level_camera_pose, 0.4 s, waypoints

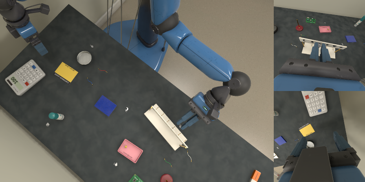R -380 680 322, -5 99 -14, -63 7 78, 94. L 166 695 17, -61 60 -52, -65 -2 76, 12. Base. Camera 832, 0 98 19, 100 0 0
R405670331495599486437507578094 L541674254439560448435498576012 B500500500

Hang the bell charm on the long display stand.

L547680252434550444435500576009
